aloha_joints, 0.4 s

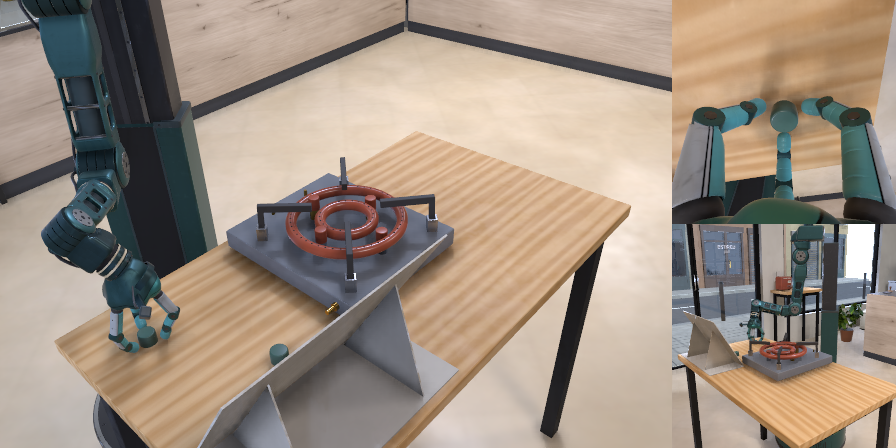R joints -9 0 103 40 -96 104, 371 118 21, 0 1 -100, 5 -100 -1, 48, tips 0 -33 152, 28 16 152, -28 16 153. Torso joints 751. Base. Camera 1169 526 809, -82 -5 -57, -3 100 -5
[-0.155, 0.002, 1.804, 0.704, -1.684, 1.807, 0.32, 0.000, -0.033, 0.152, 0.028, 0.016, 0.152, -0.028, 0.016, 0.153, 0.751, 0.000, 0.000, 0.000]

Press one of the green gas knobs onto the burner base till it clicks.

[-0.153, 0.001, 1.802, 0.704, -1.683, 1.804, 0.22, 0.000, -0.023, 0.152, 0.019, 0.011, 0.152, -0.023, 0.014, 0.153, 0.751, 0.000, 0.000, 0.000]
